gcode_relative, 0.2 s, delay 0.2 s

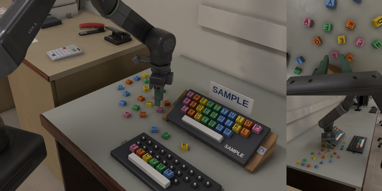R 519 -361 48, 0 1 -100, 100 8 0, 30. Base. Camera -381 -640 654, 79 30 -53, 35 -94 0

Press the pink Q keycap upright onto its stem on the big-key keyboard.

G4 P0
